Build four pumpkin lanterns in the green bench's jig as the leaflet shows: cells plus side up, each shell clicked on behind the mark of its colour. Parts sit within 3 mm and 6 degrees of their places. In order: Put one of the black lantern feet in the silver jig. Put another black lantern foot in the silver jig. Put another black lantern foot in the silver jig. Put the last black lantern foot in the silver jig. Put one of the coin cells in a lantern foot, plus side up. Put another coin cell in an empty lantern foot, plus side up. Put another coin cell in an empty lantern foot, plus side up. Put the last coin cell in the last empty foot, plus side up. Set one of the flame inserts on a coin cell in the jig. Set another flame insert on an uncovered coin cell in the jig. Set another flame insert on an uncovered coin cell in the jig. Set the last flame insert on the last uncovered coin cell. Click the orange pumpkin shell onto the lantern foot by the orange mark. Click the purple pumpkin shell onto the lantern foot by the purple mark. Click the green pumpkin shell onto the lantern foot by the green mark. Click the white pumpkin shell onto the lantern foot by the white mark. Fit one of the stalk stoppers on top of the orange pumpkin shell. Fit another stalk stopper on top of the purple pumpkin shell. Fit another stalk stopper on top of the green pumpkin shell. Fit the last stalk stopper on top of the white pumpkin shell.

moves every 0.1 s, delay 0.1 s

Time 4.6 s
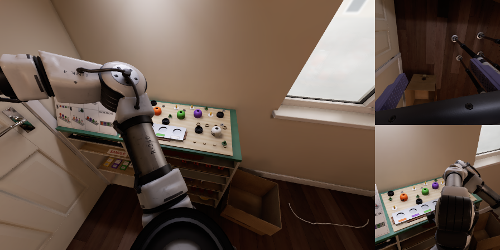C542 R398563262500600499599500511110e464532316

hold
B503502499
B510508496
B521517491
B532525486
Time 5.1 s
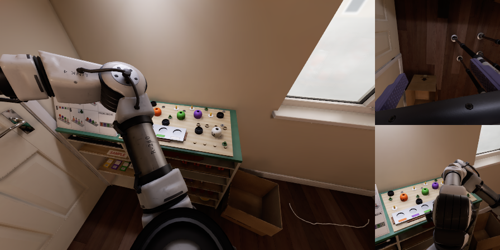C542 R398563262500600499599500511110e463532317

B541531482
B547535480
B550538479
B551539478
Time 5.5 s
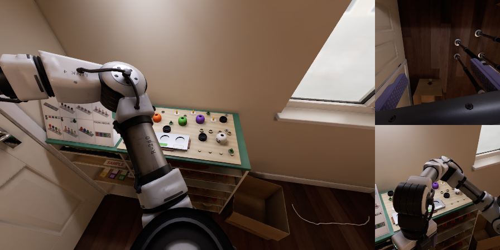C542 R398563262500600499599500511110e464532317

B550538479
B546535480
B539530483
B530523487
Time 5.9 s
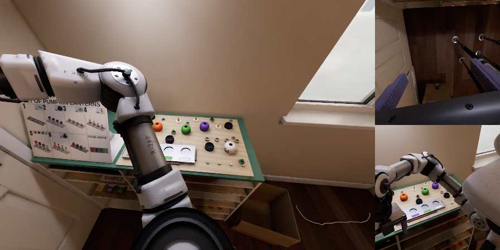C543 R398563262500600499599500511110e464532316

B520516491
B510508496
hold
hold
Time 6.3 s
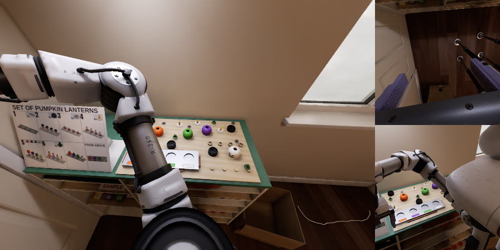C543 R398563262500600499599500511110e464532316

hold
hold
hold
hold
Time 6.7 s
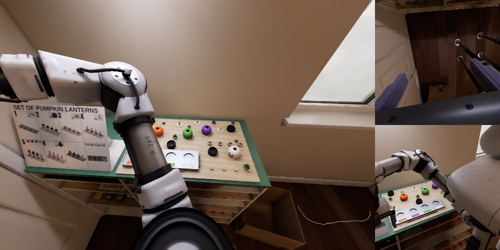C542 R398563262500600499599500511110e464532316

hold
R508505509500500500460
R516510518500501500460
R526516529500502500460
R532519536500504500500
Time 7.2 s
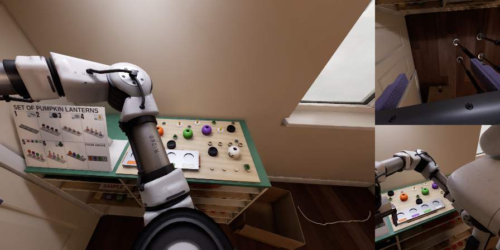C542 R401565266500600499599500511110e468534319

R535521540500504499469
R536521541500504499500
R536522540500504499500
R537522541500505499500e555515510
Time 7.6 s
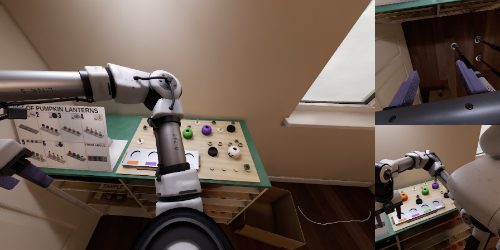C542 R416574283500600499600500505066e491544331

R537522541500505499500e559508504
R537521541500504500500e558510500
R536521540500504500500e557505494
R536522541501504499500e554508492
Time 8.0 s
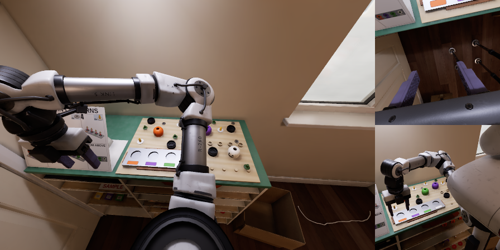C542 R429582298500600499600500499066e509548332

R536521541501504499500e550512491
R537522541500504500500e549506485
R537522541500505500500e546505483
R537521540500505500500
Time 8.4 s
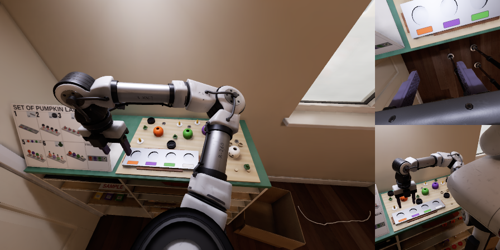C543 R444591315500600499600500493066e531551328

R536521540501504500500
R536522541501504499500
R536522541501504499500
R536522541500505499500
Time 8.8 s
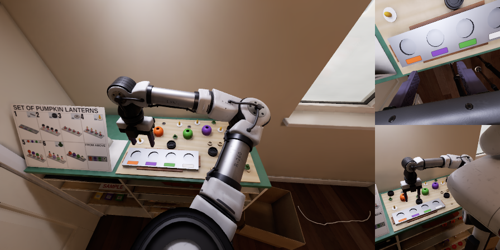C543 R459600332500600499599500487066e546558323

R536524540500505500500
R534527538501504500500
R529530532501504500500
R523531525501503499500
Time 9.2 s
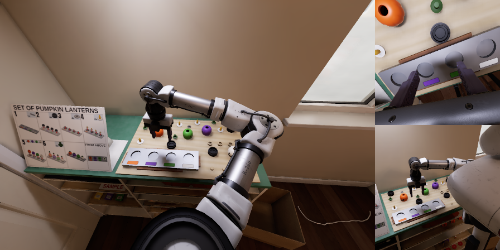C542 R474612350500600499598500480066e557568317

R514528516501502500500
R507523508501501500500
R502513503500501500500
hold
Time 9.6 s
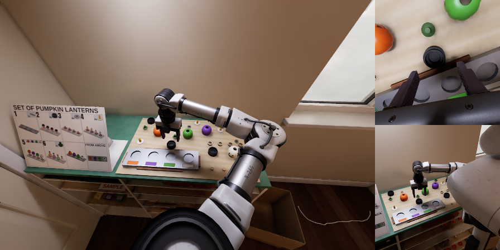C542 R479622356500600500597500477066e559572316

R500500500
hold
hold
hold
R498503502
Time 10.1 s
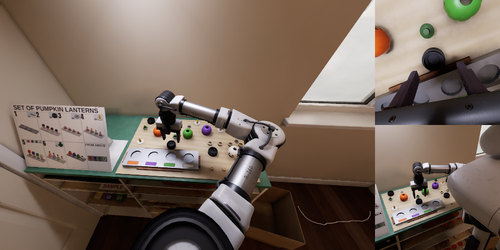C542 R480623356500600500597500477066e559572316

R496508503
R496513503
R497516502
R498516501
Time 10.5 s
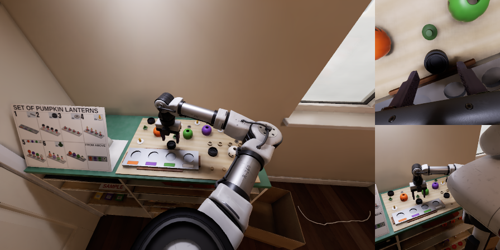C542 R478627357500600499597500477066e558574317

R499516500
R500513500
R500509500
R501506500
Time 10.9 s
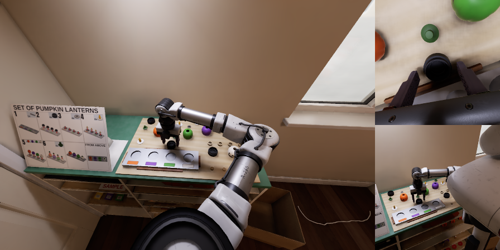C542 R478633358500600500597500477066e558577317

R500504500
hold
R500500500
R500500500500500500475
hold
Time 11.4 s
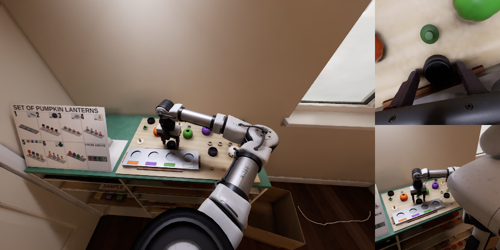C542 R478634358500600500597500477066e558578317

R500500500
hold
hold
hold
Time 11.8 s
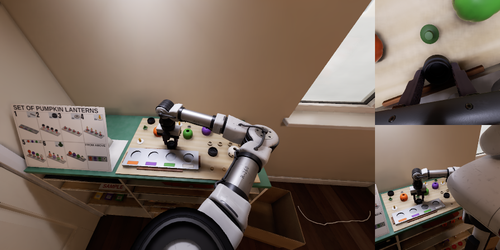C542 R478634358500600500597500477048e558578317

R500498500500500500490
R498489499500500500490
R496479498500500500490
R489474496
R483474493
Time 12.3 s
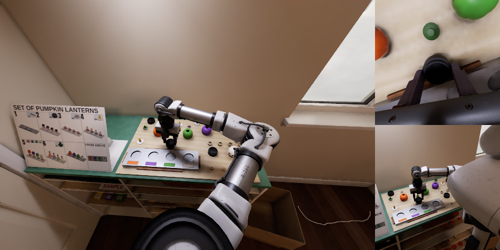C542 R477629357500600500597500477047e557575317

R474479490
R468483487
R460489484501500500500
R454494482
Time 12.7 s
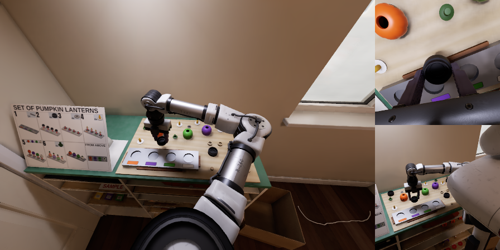C542 R464620351500600500597500477047e548569324

R450499481e464500521
R450502480
R454507481
R461511484
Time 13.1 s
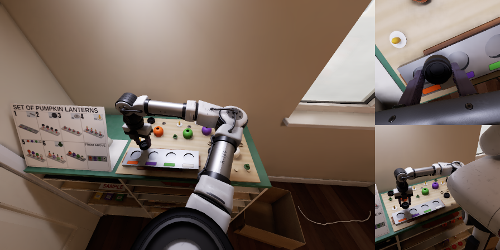C543 R446620344501600500597500477047e536569330

R473514489
R484515494
R494510498
hold
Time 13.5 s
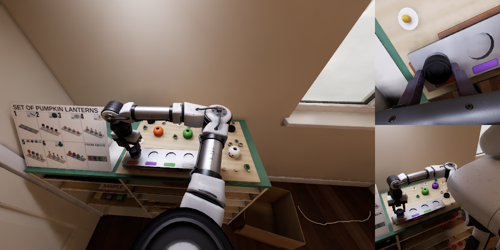C542 R436626340500600500597500477047e525571334

R500500500
hold
hold
R501503499
R501505498
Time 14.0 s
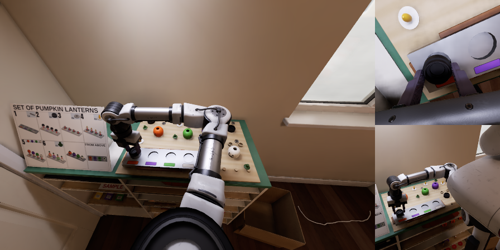C542 R436626340500600500597500477047e525571334

R501508499
R501509500
R500510500
R500509500
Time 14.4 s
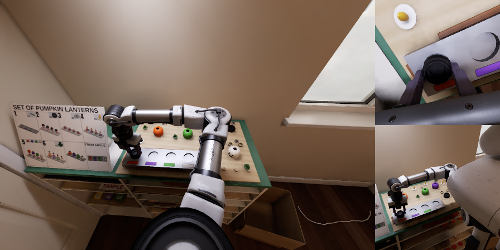C542 R436629339500600500597500477047e525572334

R500508500
R500506500
R500503500
hold
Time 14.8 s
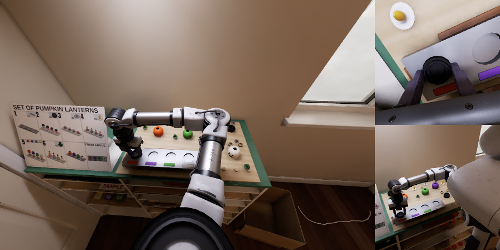C542 R436632339500600500597500477047e525574334

hold
R500501500500500500511
hold
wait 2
R500495502
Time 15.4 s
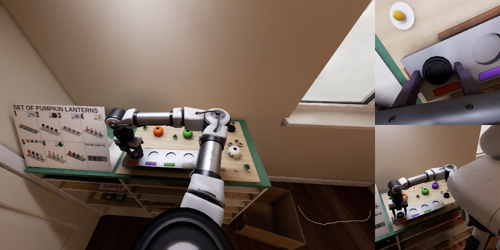C542 R436632339500600500597500477058e525574334

R500485505
R501479513500500500508
R502479523
R502483535
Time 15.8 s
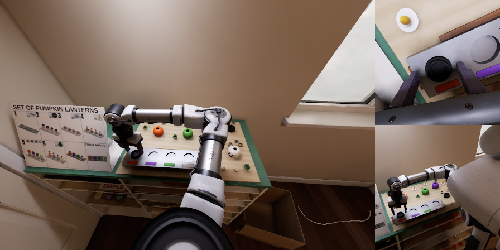C542 R436627342500600500597500477066e525571334

R503488546
R504493553
R504497555
R504499555
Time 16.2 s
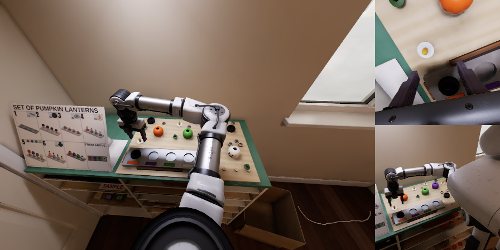C542 R437622359500600500597500477066e523569334

R504500556
R504500556
R504500556
R503502555
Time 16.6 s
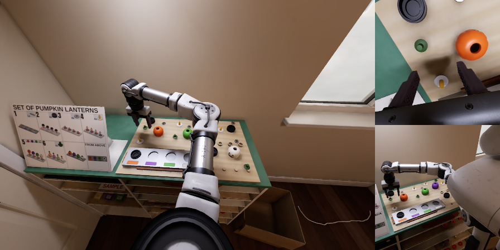C542 R439622385500600499597500477066e512569337

R503505552
R503509542502500500500
R502512529
R501511516
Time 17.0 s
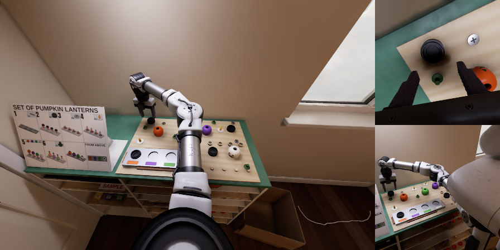C542 R440624402500600499597500477066e501570337

hold
hold
hold
hold
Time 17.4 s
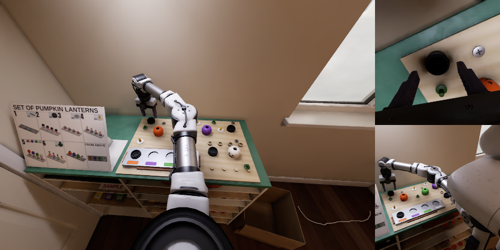C542 R440627406500600500597500477066e497572337

R499507500
R499513499
R499517499
R500516500
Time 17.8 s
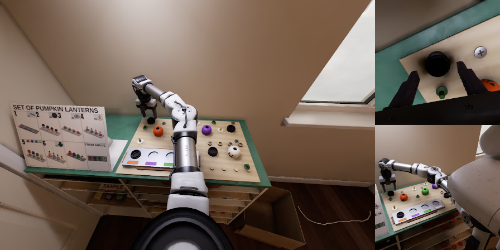C542 R439630406500600500597500477066e498574337

R500513500
R500509500
hold
hold
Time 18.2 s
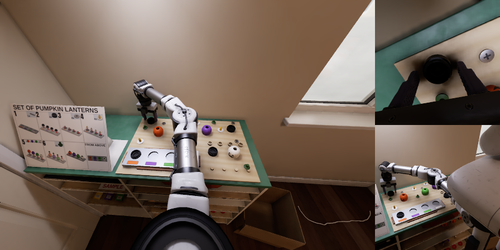C542 R439635406500600500597500477066e498576338

R500499500500500500475
hold
R500500500
hold
hold
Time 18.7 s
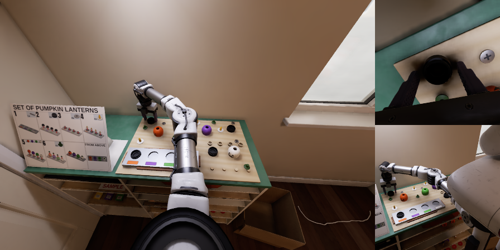C542 R439635406500600500597500477059e498576338

hold
R500498499500500500490
R500489498500500500490
R501479495
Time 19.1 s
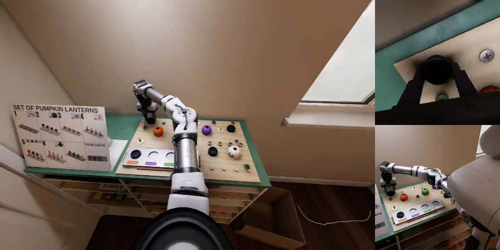C542 R440634406500600500597500477049e498575337

R503473489
R505474482
R507478473
R508483466499500500500e535494495
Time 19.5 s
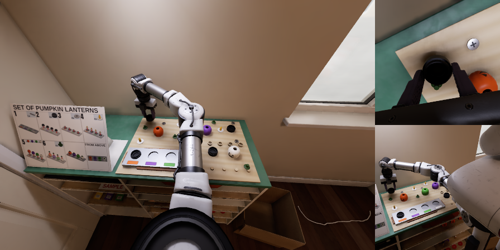C542 R441623399500600501597500477049e507569337

R511489458e539498494
R513494452
R513498447
R513500446
